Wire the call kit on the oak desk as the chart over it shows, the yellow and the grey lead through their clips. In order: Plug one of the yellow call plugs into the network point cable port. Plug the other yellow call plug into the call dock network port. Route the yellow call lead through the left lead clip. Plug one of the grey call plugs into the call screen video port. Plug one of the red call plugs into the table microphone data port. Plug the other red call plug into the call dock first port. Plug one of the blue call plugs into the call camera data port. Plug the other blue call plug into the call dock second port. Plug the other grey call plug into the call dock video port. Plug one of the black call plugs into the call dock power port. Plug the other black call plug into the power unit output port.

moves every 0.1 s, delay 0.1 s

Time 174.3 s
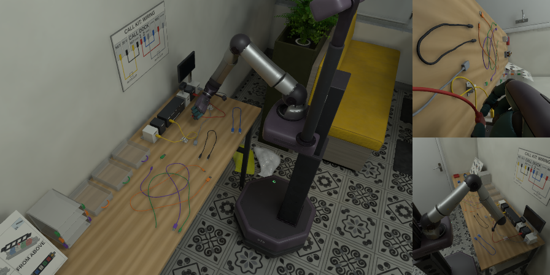C546 R486805581434575503491495401005t518533607i518559609m507545562r490543556l478542551e546688575

R471510521500525500500t500505497i501493496
R466516522500524500500t500507497i502492496
R466519520500520500500t500508496i501491495
R469519517500516500500t500509496i502490495
R475516513501510501500t501510495i502489494
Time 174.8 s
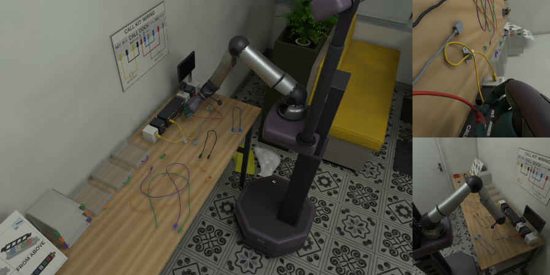C546 R473810590439576522460495408005t517533607i518559608m507545562r490543556l478542551e542694575

R481513510501506501500t501511494i502488493
R489509506t501512494
Rt501508496i502491495
R499501501t500505497i501493496
hold
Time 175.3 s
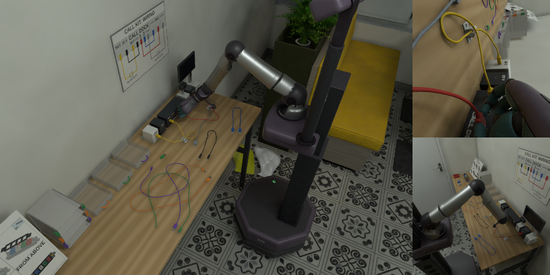C546 R467815594440575527454495411005t517533607i518559609m507545562r490543556l478542551e540698576

hold
hold
R497500502499499498500t501506497i502492496m500500501
R494500504498499497500t501509496i502490495
R492500505498498496500i502490494
R492500505498499496500
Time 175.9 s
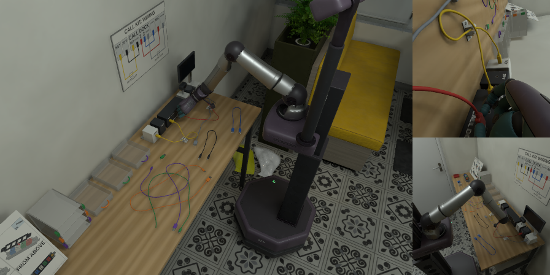C546 R465815594442577526455495411005t517533607i518559609m507545563r490543556l478542551e539699576

R493500504
R494500504
R494499503t501512494i503488493
Rt501514493i503486492
Rt500516491i502485491
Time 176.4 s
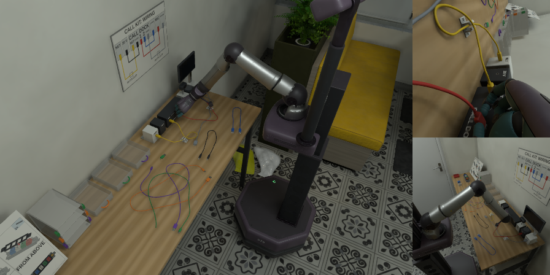C546 R464815595444579524455496411004t519533606i520559608m507545563r490543556l478542551e539701576

Rt500517491i501483490
Rt500519489i503482488
Rt501520489i503481488
R497499501
R493498504501499500500
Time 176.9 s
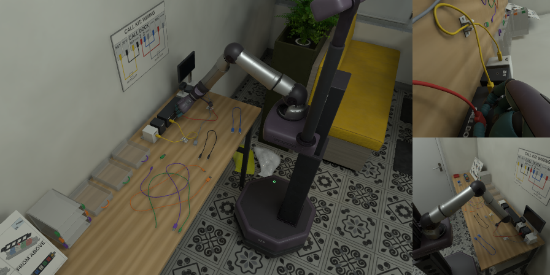C546 R464815595444579524455496411004t519533606i518559608m507545563r490543556l478542551e539701575

R489498507501498500500
R488498507
hold
R492498505
hold
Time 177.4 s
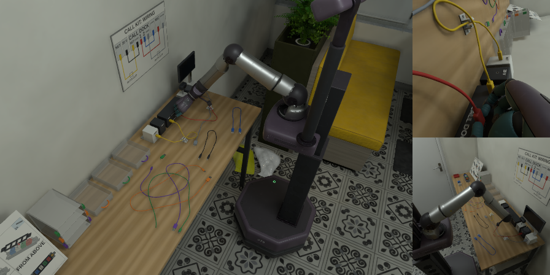C546 R462815596444579524457497410005t521532606i518559608m507545563r490543556l478542551e538702575

hold
hold
hold
R496499504502498500500
R495499505503497500500
R494499506503496499500
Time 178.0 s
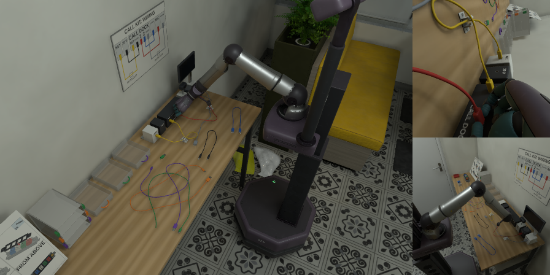C546 R461815596444579524457497410005t521532607i518559608m507545563r490543556l478542551e538702575

R493498507503496499500
R493498507
hold
R495498505501499501500
hold
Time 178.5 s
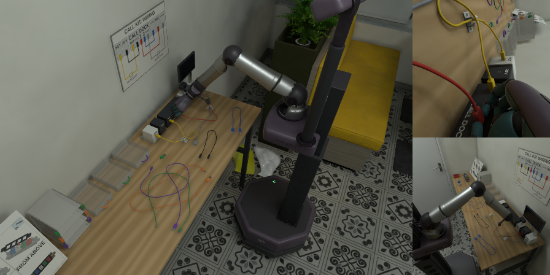C546 R460815597444579524461501408004t522532607i518559608m507545563r490543556l478542551e537703574

hold
hold
R497498504501499500500
R496498505502498500500
R496498504500500500500
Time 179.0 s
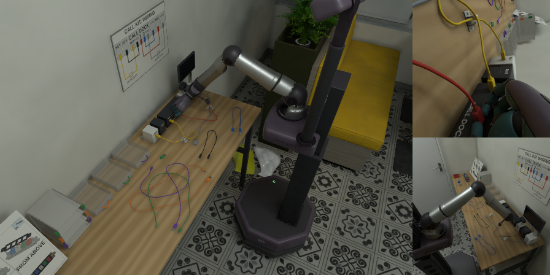C546 R460815597444579524462502407004t522532607i518559608m507545563r490543556l478542551e537703574

R497498503499502501500
R500499501
R503500500
hold
R503500500
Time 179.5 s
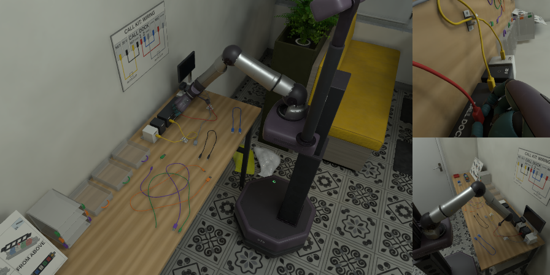C546 R460815597443579524461501408004t521533607i518559608m507545563r490543556l478542551e537703574

hold
hold
Rt499516491i503485491
Rt500506497i501494497
Rt500499500i500501500
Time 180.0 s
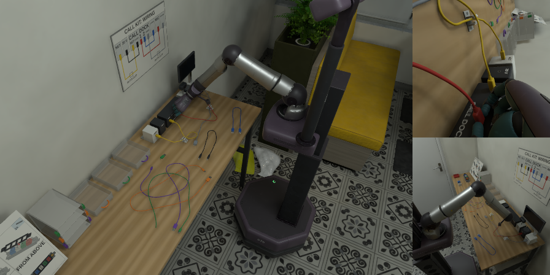C546 R460815597443579524461500408004t520533607i519559608m507545563r490543556l478542551e537703575

Rt501496501i499503500
Rt501495501i500504500
Ri500503500
Rt500499499i500503500m500500501
Rt498501499m500499505r500499502l500499501
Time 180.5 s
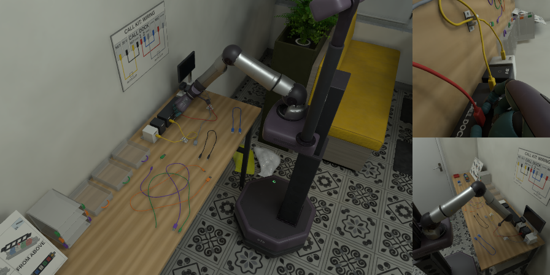C546 R461815597444579525461501408012t521528608i518563608m507545563r490543556l478542551e537703575

Rt497501499m500500506r500498506l501498505
Rm500500506r500498505l500498504
Rm500499505
Rr500500502l500500502
Rt499501500r500500502
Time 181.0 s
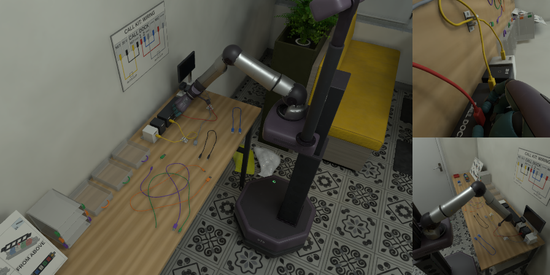C546 R461815597443579524461500408010t519529607i518565608m507543572r490541562l478540556e537703575

Rt498501500
Rr500500502l501500502
R501499500t498501499
R504499498499501502500r500499501
R507499497499503504500l500499501
R510499497498505506500
R510499497498506506500m500500501r500500501
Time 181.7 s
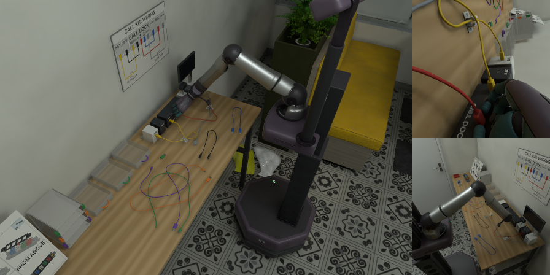C546 R462815597442577525458498409009t517530606i518565608m507543572r490540564l479539558e538702576

R508499498t501499501
Rr500500502l500500501
Rm500500501
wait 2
Rt500505500i501495500
hold
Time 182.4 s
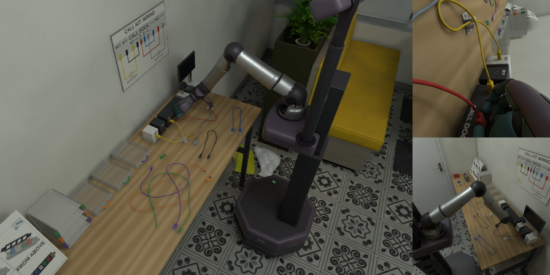C546 R463815596440575526455495411010t518529607i518565608m507543574r490540566l478539559e539701577

Ri500494500
Rt500499499i500499499
Rt500500498i500497498r500500499
Rt500504497i501495496m500500497r500500497l501500497
Rt500506497i501493496
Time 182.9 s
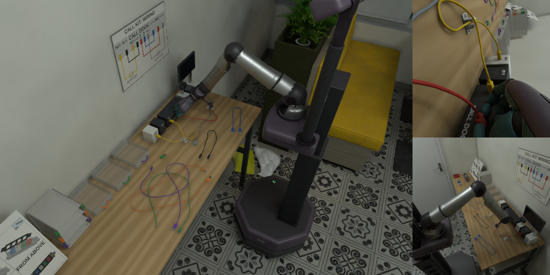C546 R463815596440575526455495411005t518532606i518560608m507543574r490540566l478539559e539701577

Ri501494497m500500497r500500497
Rt501506498i501493498m500500497r500500497l501501497
Ri501493497m500500497
Rm500500497r500500497
Rm500500497r500500497l500500498
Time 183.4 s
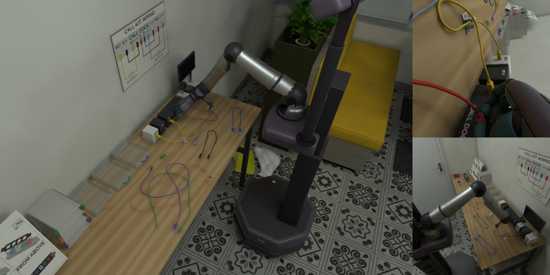C546 R463815596440575526455495411004t518533606i518560608m507543568r491540560l479540554e539701577

hold
Rm500500497r499501498l500500498
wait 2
Rm500501498r500501499l500501499
hold
Re502501504
Rm500501500r500501499l500501499
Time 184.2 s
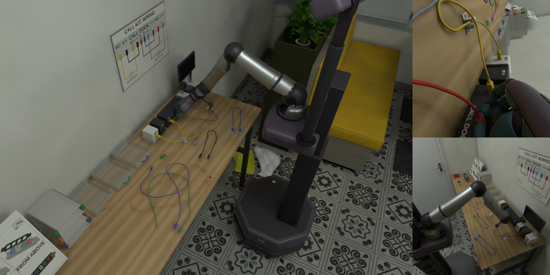C546 R463815596440575526455495411004t518533606i518560608m507544563r490541557l478541551e539701577

R502499501
hold
hold
R498499503t501508496i502491495r500501500l500500501
R495499504t501514493i503485492m500500501
R494499505t502518489i504482488
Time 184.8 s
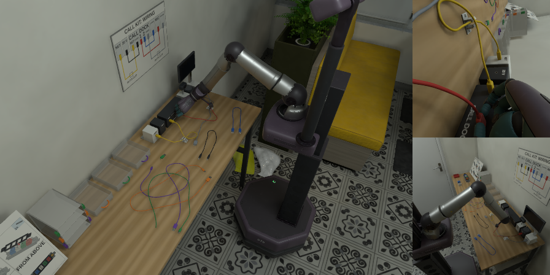C546 R463815596440576526455495411005t518533606i519560608m507545563r490543556l478542551e540701578

Ri504481488m499500500
Rt501519490m500500499l501500500
hold
Ri504480488
hold
hold
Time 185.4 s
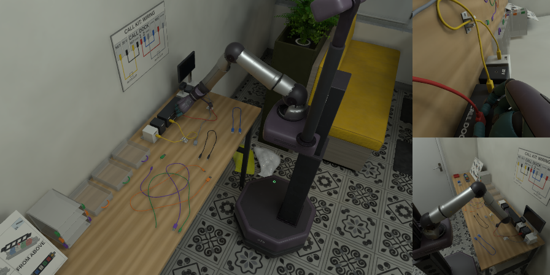C546 R463815596440576526456495411004t519533606i519560608m507545563r490543556l478542551e540701578

hold
R496499504
R496499503499502501500
R497499502498503501500
R500499502
R503499501499501501500
hold
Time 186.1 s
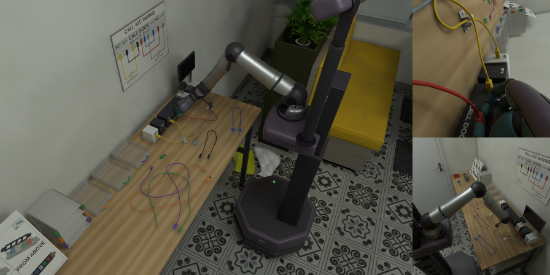C546 R463815596440576526454494412004t519534606i519560608m507545563r490543556l478542551e540701578

hold
hold
R502499501
hold
hold
Rt500510495i501489494
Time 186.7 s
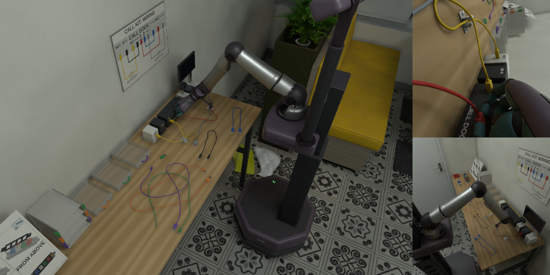C546 R463815596440575526454493412004t518534606i518560609m507545563r490543556l478542551e540701578

Rt501500500i500499500
Rt500497501i500502500
Rt501495501i501504500
hold
Rt500498499
Rt500500499i500501500
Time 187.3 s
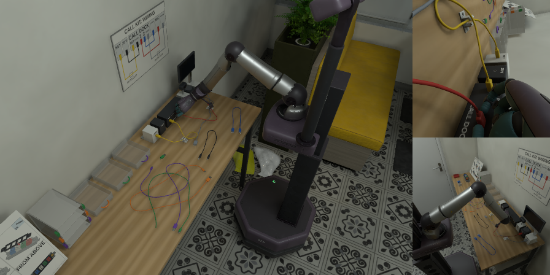C546 R463815597440575526454493412010t519530606i519565609m507545563r490543556l478542551e540701579

Rm500499502r500499502l500499501
Rt499500500i499501499m500499506l500498503
Ri499500499r500498506l501497504
Rm500500506r500499504l500499505
Rm499500506
Rr500500502l500500503
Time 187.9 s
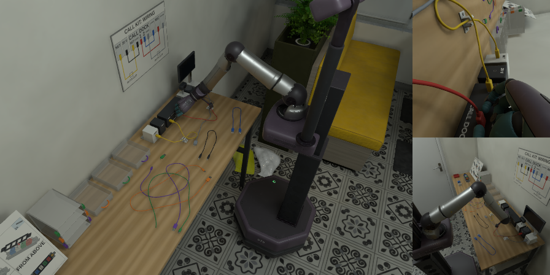C546 R463815597440575526454493412010t518530606i518565608m507544571r490541562l478539557e540701578

hold
Rm500500501r500500502
R503494499t499497500i499503500r500500502l500500501
R507485497
R514476494r500500502
R522469489501500499500r500499501
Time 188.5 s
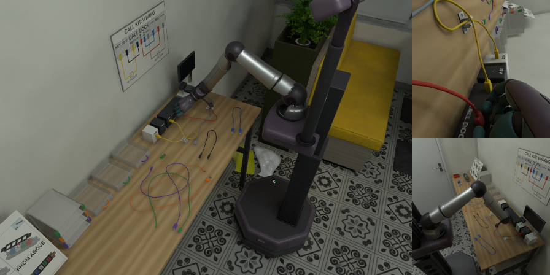C546 R464813596440575526454493412014t517527606i517568608m506544574r490541565l478539559e542697578

R532467485501498499500
R542469481501494499500
R547476481501488500500
R546485484501482500500
R541494487500478500500
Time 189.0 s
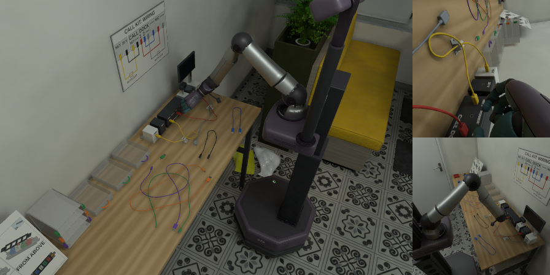C546 R478801590438575523460495408014t517527606i517568608m506544574r490540566l478539559e549684574

R537499491500475500500
R535502493500474499500
R534502493500474499500
R534502494499474499500
R533502494499474500500
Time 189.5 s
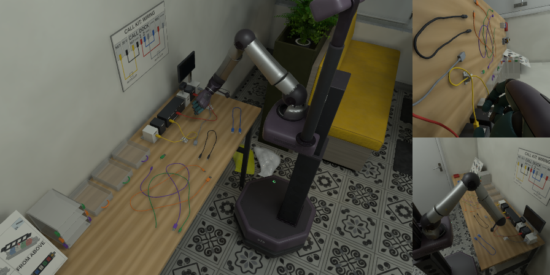C546 R492801585434575502492496400014t517527606i517568608m506544574r490540566l478539559e550685577

R532502495499474500500
R531503494500474500500
R530502495500474499500
R529502494500474499500
R529502494500474499500
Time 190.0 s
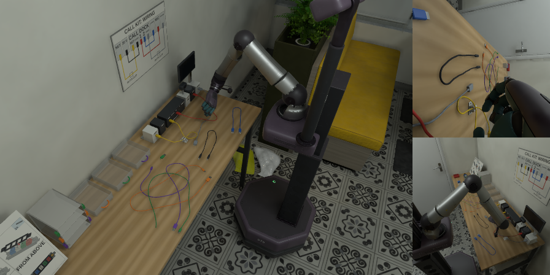C546 R504802582437575479527496404014t517527606i517568608m506544574r490540566l478539559e549687579

R529502494500475500500
R529502494500475500500
R529501493500475500500
R529501493500474500500
R529502493500474500500
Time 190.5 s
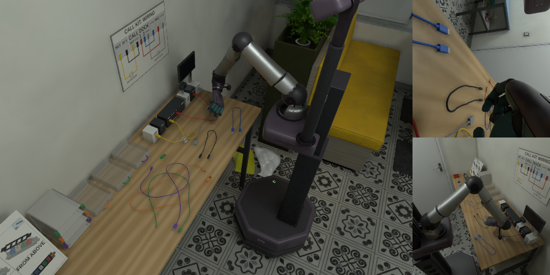C546 R515803579448575460558496418014t517527606i517568608m506544574r490540566l478539559e547689579

R530502493500474500500
R530502493500474499500
R530502492500474499500
R530503492500475499500
R531506491500475500500
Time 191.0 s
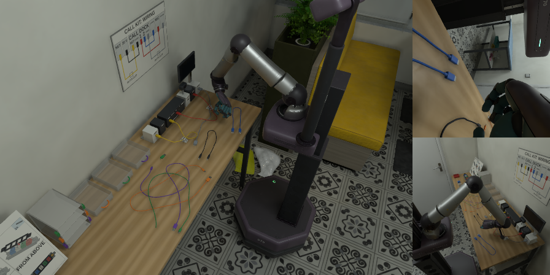C546 R527803576465575444582496443014t517527606i517568608m506544574r490540566l478539559e545690576

R531510491500475500500
R531515491500474500500e483511480
R530520491500474500500e476518470
R527522491500476500500e472523464
R523522492500480499500e474525465
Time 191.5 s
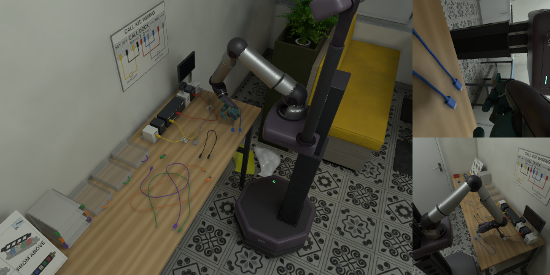C546 R540809572486575435597496475014t517527606i517568608m506544574r490540566l478539559e538695568

R516517495500486499500e481520473
Re489513483
R505505499
hold
R502500500
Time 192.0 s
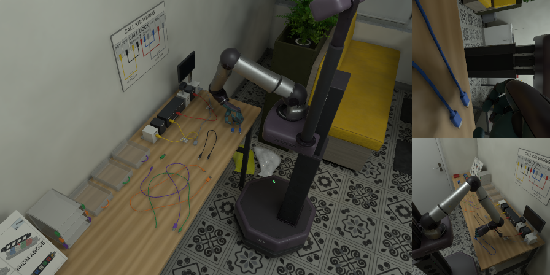C546 R545814570497575434599495490014t517527606i517568608m506544574r490540566l478539559e534700561

hold
hold
R498508501
R496516501
R495522502
R496522502
